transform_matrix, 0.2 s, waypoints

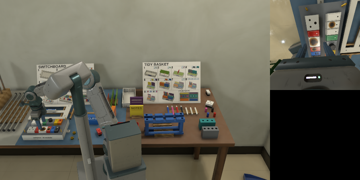R 398 381 97, 1 -1 -100, 95 -32 1, 58. Base. Camera -884 161 1064, 81 -24 -54, -30 -95 -2
matrix: 0.316 0.949 0.011 0.398 0.949 -0.316 -0.007 0.381 -0.003 0.012 -1.000 0.097; gripper: 0.058
base: 0.000 0.000 0.000

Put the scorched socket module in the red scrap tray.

matrix: 0.315 0.949 0.006 0.398 0.949 -0.315 -0.006 0.381 -0.003 0.008 -1.000 0.092
